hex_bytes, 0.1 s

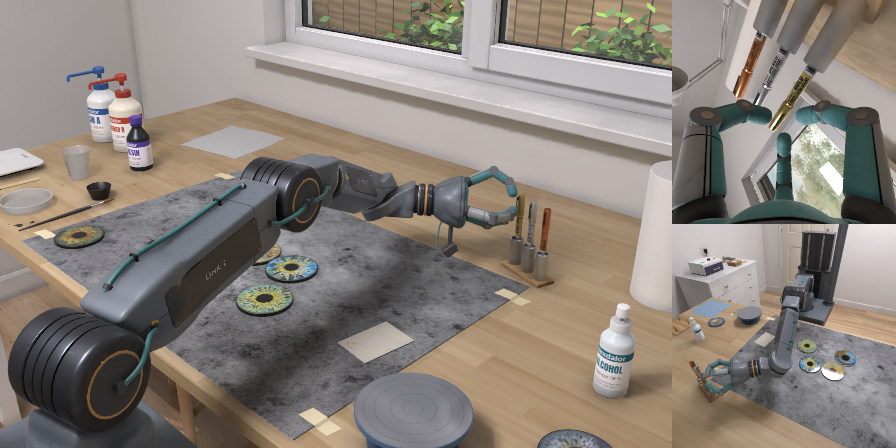R 321 546 1242, 99 3 -13, 13 -1 99, 30, tips 0 -23 132, 20 12 133, -20 11 133. Camera 665, -1 42 91, 100 1 0

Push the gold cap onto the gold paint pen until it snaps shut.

7A780275B800800800C9B800800800800800800800800800
